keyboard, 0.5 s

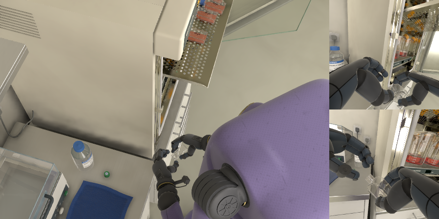R 97 1509 628, -50 83 -27, -69 -18 70, 19, tips 17 22 105, 26 57 106, 7 57 106. L 62 1451 581, 42 62 66, 74 18 -64, 33, tips 17 -16 105, 26 -65 106, 7 -65 106. Camera 2505, 2 88 48, 100 -3 0

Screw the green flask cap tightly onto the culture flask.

R> x15 L> a95 r24 s23 k23 q12 l9 z3
